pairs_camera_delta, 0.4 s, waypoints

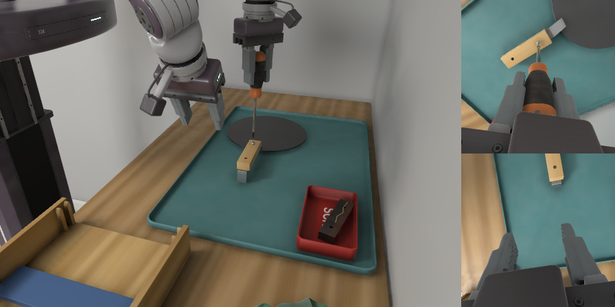R -49 -63 622, 13 54 83, 95 16 -26, 52. L 57 -169 773, 0 87 49, 87 -24 44, 30. Base. Camera 456, 0 -87 -49

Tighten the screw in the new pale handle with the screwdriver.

L: position x=+0 y=+10 z=+7 rotation rx=+0.1 ry=+1.4 rz=+0.8 grip=-9 | base forward=+0 left=+0 turn_left=+0.0
